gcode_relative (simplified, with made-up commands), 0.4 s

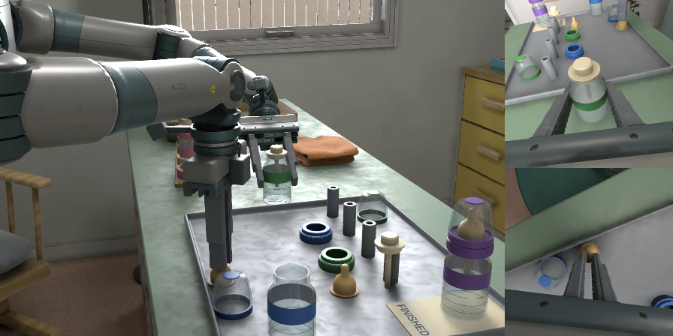R 424 -454 46, 0 0 -100, 57 82 0, 11. L 609 -164 51, -13 -86 -50, -99 15 0, 57. Base. Camera 260 -1221 442, 26 91 -31, 96 -28 -2

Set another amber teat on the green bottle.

T1 G91 G1 X9.2 Y15.4 Z14.8 A0.1 B0.1 C1.5 S9.6
T2 G91 G1 X0.0 Y0.0 Z0.0 A0.0 B0.0 C0.0 S50.4
